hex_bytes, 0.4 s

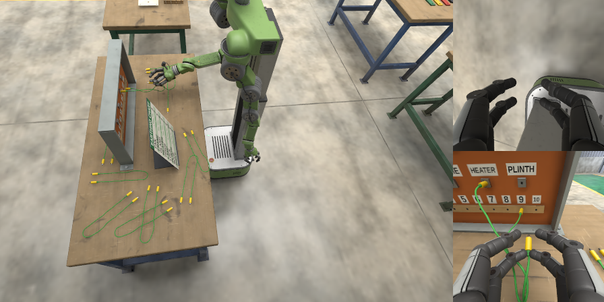R -375 1162 1155, -90 38 -21, -22 0 97, 22, tips 18 -19 146, 18 19 146, -18 8 143, -18 -10 144. L 332 1622 855, 28 96 -7, -95 27 -14, 40, tips 18 28 147, 18 -28 147, -18 -28 147, -18 28 147. Base. Camera 2112, 7 87 49, 100 -8 0

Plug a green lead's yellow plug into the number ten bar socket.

96B8C6B737A8753842D308008008008008008008008008008008008008028067FE800800800AE1800800800800800800800800800800800800800800800
